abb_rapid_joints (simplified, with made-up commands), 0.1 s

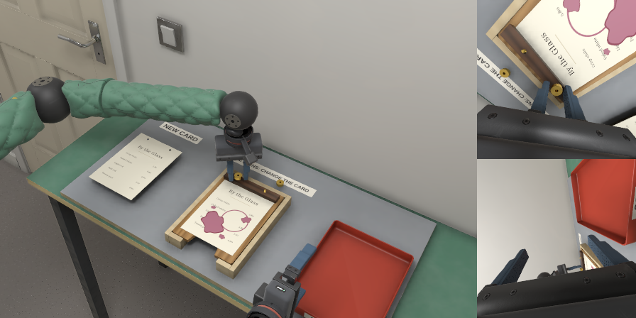R joints 78 75 -79 129 13 -35 -14, 770 -305 181, 93 34 -16, -15 -5 -99, 110. L joints 86 26 -79 83 86 -99 115, 886 58 78, -1 0 -100, -86 52 0, 27. Torso joints 574. Base. Camera 331 -679 1026, 43 57 -69, 80 -60 0
T_ROB_R: MoveAbsJ [77.7,74.8,-79.3,129.3,13.3,-35.4,-14.4], v10, fine, tool0;
T_ROB_R: g_MoveTo 110.0;
T_ROB_L: MoveAbsJ [86.5,26.4,-79.1,83.1,85.7,-98.5,114.9], v10, fine, tool0;
T_ROB_L: g_MoveTo 26.6;
Set_torso [573.8];
Set_base [0.0,0.0,0.0];

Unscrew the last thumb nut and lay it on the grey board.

T_ROB_R: MoveAbsJ [77.8,74.8,-79.3,129.3,13.3,-35.4,-14.4], v10, fine, tool0;
T_ROB_L: MoveAbsJ [86.8,26.6,-79.5,83.4,85.9,-98.0,85.5], v20, fine, tool0;
